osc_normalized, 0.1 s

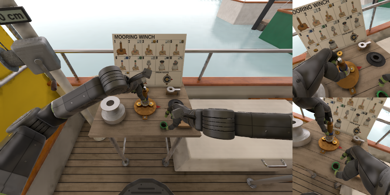R 402 -95 47, 0 39 -92, 100 0 0, 29, tips 15 16 125, 15 77 126, 7 44 74, -10 40 66, -22 39 59. L 518 10 88, 0 -39 -92, -100 0 0, 17, tips 15 -24 124, 15 -67 126, 6 -45 62, -10 -43 56, -22 -42 51. Base. Head 0 38. Camera 156 -1 469, 68 0 -74, 0 -100 0

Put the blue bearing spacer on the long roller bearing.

[0.006, 0.020, -0.053, 0.000, 0.000, 0.000, 0.41, 0.000, 0.000, 0.000, 0.000, 0.000, 0.000, 0.000, 0.000, 0.000, 0.000, 0.000, 0.000, 0.000, 0.000, 0.000, 0.000, 0.000, 0.000, 0.000, 0.000, 0.000, 0.96, 0.000, 0.000, 0.000, 0.000, 0.000, 0.000, 0.000, 0.000, 0.000, 0.000, 0.000, 0.000, 0.000, 0.000, 0.000, 0.000, 0.000, 0.000, 0.000, 0.000]
